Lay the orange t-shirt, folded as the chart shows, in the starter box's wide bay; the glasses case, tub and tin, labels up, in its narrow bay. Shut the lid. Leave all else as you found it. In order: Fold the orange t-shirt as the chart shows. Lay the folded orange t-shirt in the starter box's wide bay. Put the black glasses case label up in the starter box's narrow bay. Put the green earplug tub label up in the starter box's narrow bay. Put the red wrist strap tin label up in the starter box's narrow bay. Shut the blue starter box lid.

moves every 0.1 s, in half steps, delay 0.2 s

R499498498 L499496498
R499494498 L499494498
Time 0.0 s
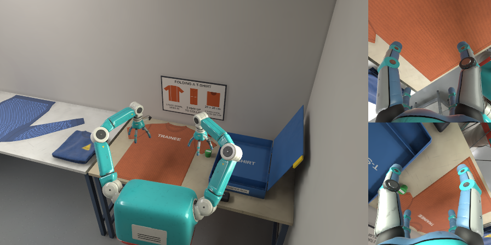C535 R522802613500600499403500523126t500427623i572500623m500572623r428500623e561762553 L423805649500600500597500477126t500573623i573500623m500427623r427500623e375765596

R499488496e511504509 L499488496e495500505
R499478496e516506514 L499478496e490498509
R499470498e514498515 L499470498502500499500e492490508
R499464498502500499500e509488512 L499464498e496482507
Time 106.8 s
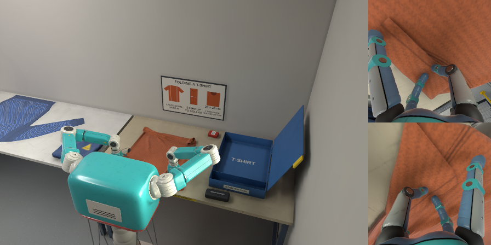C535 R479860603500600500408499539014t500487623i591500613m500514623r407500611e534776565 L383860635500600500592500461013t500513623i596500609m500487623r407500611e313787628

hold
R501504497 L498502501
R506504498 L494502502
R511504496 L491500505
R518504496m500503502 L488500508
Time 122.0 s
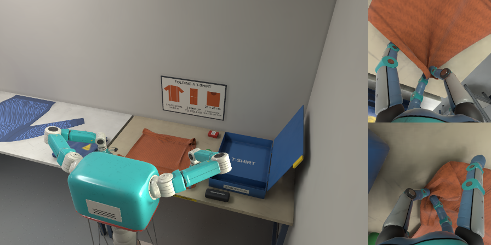C535 R514859601500600500408500538005t500491622i591500613m500510623r406500611e547772544 L359857638500600500581500441000t500507625i575500622m500494626r425500622e294780617

R493482498500470500500 L499496498
R489488497500466500500e496488506
R489492497500466500500t500496500m500503500r498500498e497492503 Le504494501
R489494497500472500500e497498505
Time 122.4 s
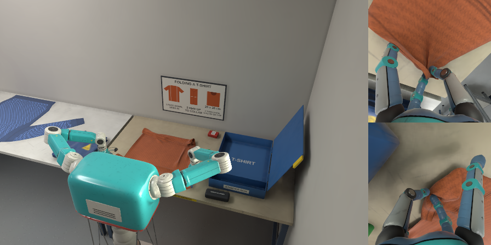C535 R513856600500600500402500518006t500491623i591500613m500510623r406500611e547770544 L359857638500600500581500441000t500507625i575500622m500494626r425500622e294780617

R491498497500480500500 L499498498500498500500
R493498498500490500500r497500497
Rt500499501 L500498500
hold
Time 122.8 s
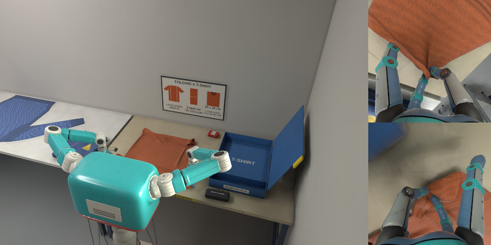C535 R511856600500600500400500503012t500487623i591500613m500512623r406500611e547770545 L359857638500600500581500442000t500507625i575500622m500494626r425500622e295779617

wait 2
Rt500496499m500505500
R499498498t500490499m500511500
Rt500491500
hold
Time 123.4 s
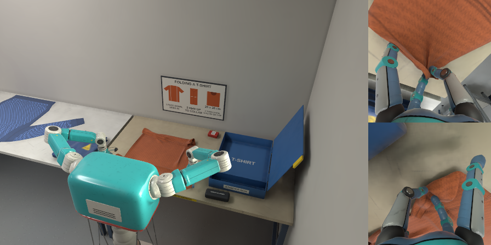C535 R511856600500600500400500502017t500484623i591500613m500515623r406500611e547770545 L359857638500600500581500442000t500507625i575500622m500494626r425500622e295779617

hold
Rt500499500
hold
hold
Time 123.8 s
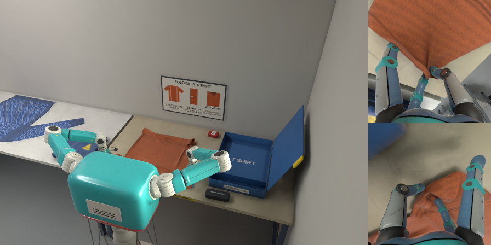C535 R511856600500600500400500502034t500476623i591500613m500524623r406500610e547770545 L359857638500600500581500442000t500507625i575500622m500494626r425500622e295779617

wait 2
R496494499
R489490499500504500500
R483484499500508500500
R477480499500510500500
R470482499500512500500
R464486499500512500500
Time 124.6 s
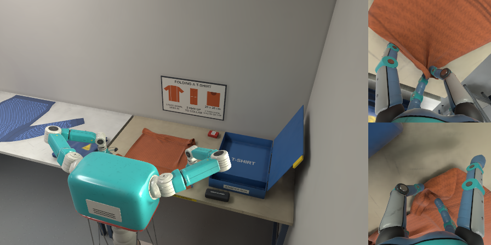C535 R508854600500600500400500506034t500476623i591500613m500524623r406500610e546769546 L359857638500600500581500442000t500507625i575500622m500494626r425500622e295779617

R460494499500512500500
R458498499500510500500
R455500498502510499500
R454502496502510499500
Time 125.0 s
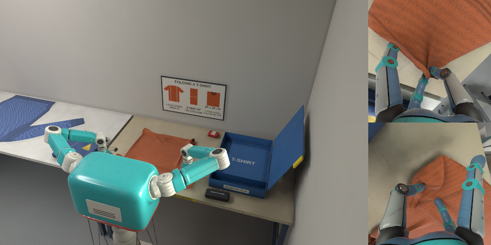C535 R500852600500600500401500516034t500476623i591500613m500524623r406500610e544769550 L359857638500600500581500442000t500507625i575500622m500494626r425500622e295779617

R458502495500510500500
R461504496500510500500
R467508496500510500500
R475512495500510500500
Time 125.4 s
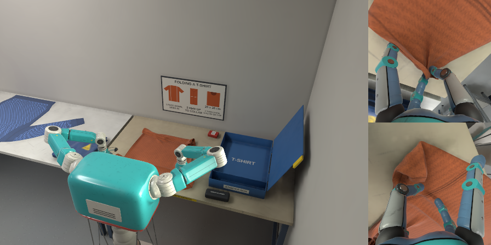C535 R492853600500600500402500522034t500476623i591500613m500524623r406500610e541770555 L359857638500600500581500442000t500507625i575500622m500494626r425500622e295779617

R482520497500508500500e490510516
R489526497501506502500e492512513
R493520498501504502500
R497512499500504500500 L499496498
